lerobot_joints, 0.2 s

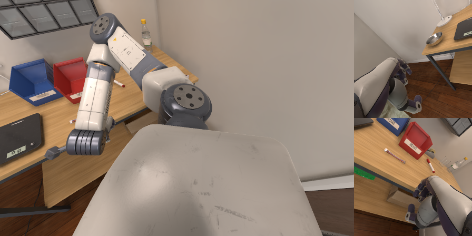R joints 102 46 -125 140 52 -109 152, 399 -271 768, 9 -15 -98, 55 -82 17, 10, tips 18 29 107, 18 65 108, 6 43 74, -10 40 66, -22 39 60. L joints 59 57 -53 136 34 -84 63, 516 191 898, 34 -2 -94, -94 6 -34, 39, tips 15 -10 115, 15 -84 117, 6 -43 74, -10 -40 66, -21 -39 60. Torso joints 534. Head -82 55. Camera 61 -71 1235, 8 -57 -82, -99 -14 0
{"right_j1.pos": 101.6, "right_j2.pos": 46.0, "right_j3.pos": -125.3, "right_j4.pos": 139.9, "right_j5.pos": 52.3, "right_j6.pos": -108.7, "right_j7.pos": 151.8, "right_grip.pos": 10, "right_thumb_x.pos": 17.7, "right_thumb_y.pos": 29.2, "right_thumb_z.pos": 106.5, "right_index_x.pos": 17.5, "right_index_y.pos": 64.5, "right_index_z.pos": 107.7, "right_middle_x.pos": 6.2, "right_middle_y.pos": 43.5, "right_middle_z.pos": 74.1, "right_ring_x.pos": -9.9, "right_ring_y.pos": 40.3, "right_ring_z.pos": 66.1, "right_little_x.pos": -21.7, "right_little_y.pos": 39.0, "right_little_z.pos": 59.8, "left_j1.pos": 59.5, "left_j2.pos": 57.1, "left_j3.pos": -53.0, "left_j4.pos": 136.5, "left_j5.pos": 34.1, "left_j6.pos": -84.3, "left_j7.pos": 63.1, "left_grip.pos": 41, "left_thumb_x.pos": 14.7, "left_thumb_y.pos": -9.6, "left_thumb_z.pos": 115.4, "left_index_x.pos": 14.8, "left_index_y.pos": -84.4, "left_index_z.pos": 116.5, "left_middle_x.pos": 5.7, "left_middle_y.pos": -43.2, "left_middle_z.pos": 74.1, "left_ring_x.pos": -9.6, "left_ring_y.pos": -40.3, "left_ring_z.pos": 66.1, "left_little_x.pos": -21.2, "left_little_y.pos": -38.9, "left_little_z.pos": 59.9, "t1.pos": 534.3, "pan.pos": -82.1, "tilt.pos": 55.0}

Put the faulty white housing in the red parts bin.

{"right_j1.pos": 93.1, "right_j2.pos": 44.3, "right_j3.pos": -130.2, "right_j4.pos": 139.8, "right_j5.pos": 43.0, "right_j6.pos": -108.6, "right_j7.pos": 157.8, "right_grip.pos": 10, "right_thumb_x.pos": 17.7, "right_thumb_y.pos": 29.0, "right_thumb_z.pos": 106.7, "right_index_x.pos": 17.3, "right_index_y.pos": 64.6, "right_index_z.pos": 107.7, "right_middle_x.pos": 5.8, "right_middle_y.pos": 43.3, "right_middle_z.pos": 73.7, "right_ring_x.pos": -9.9, "right_ring_y.pos": 40.2, "right_ring_z.pos": 66.2, "right_little_x.pos": -21.5, "right_little_y.pos": 39.0, "right_little_z.pos": 59.8, "left_j1.pos": 59.4, "left_j2.pos": 57.2, "left_j3.pos": -53.0, "left_j4.pos": 136.4, "left_j5.pos": 34.2, "left_j6.pos": -84.1, "left_j7.pos": 63.1, "left_grip.pos": 41, "left_thumb_x.pos": 14.6, "left_thumb_y.pos": -9.6, "left_thumb_z.pos": 115.4, "left_index_x.pos": 15.0, "left_index_y.pos": -84.5, "left_index_z.pos": 116.9, "left_middle_x.pos": 5.7, "left_middle_y.pos": -43.2, "left_middle_z.pos": 74.2, "left_ring_x.pos": -9.7, "left_ring_y.pos": -40.2, "left_ring_z.pos": 66.2, "left_little_x.pos": -21.0, "left_little_y.pos": -38.9, "left_little_z.pos": 60.0, "t1.pos": 534.0, "pan.pos": -82.0, "tilt.pos": 55.0}
